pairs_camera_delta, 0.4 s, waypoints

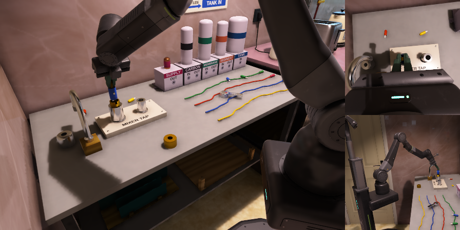R -223 -116 761, -27 49 83, 84 -31 45, 7. Camera 485, -3 -84 -54

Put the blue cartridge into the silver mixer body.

position x=+0 y=+12 z=+8 rotation rx=+0.0 ry=-0.4 rz=-0.3 grip=-7
